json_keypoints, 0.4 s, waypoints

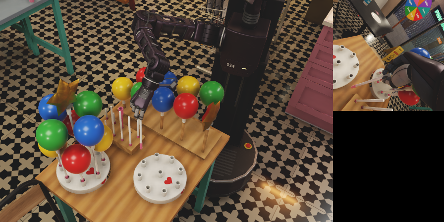R 570 -282 289, 5 -16 -98, 99 -10 7, 1, tips 13 33 104, 20 47 105, 5 47 105, -8 34 51, -18 34 46. Base. Camera 1314 43 1204, -65 -20 -74, -34 94 4
{"arm": {"points": [564.0, -261.8, 407.0, 559.8, -280.5, 288.0, 581.1, -282.7, 289.6], "thumb": [12.9, 33.1, 103.8], "index": [20.1, 47.0, 104.7], "middle": [5.3, 47.4, 104.8], "ring": [-8.3, 34.4, 50.9], "little": [-18.3, 33.7, 46.2]}, "base": [0.0, 0.0, 0.000]}

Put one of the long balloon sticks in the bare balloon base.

{"arm": {"points": [687.4, -182.0, 404.3, 682.8, -198.1, 285.1, 702.2, -202.7, 286.6], "thumb": [12.9, 35.1, 103.2], "index": [19.8, 45.9, 104.3], "middle": [5.2, 45.8, 104.1], "ring": [-8.3, 34.5, 50.7], "little": [-18.0, 33.7, 46.2]}}
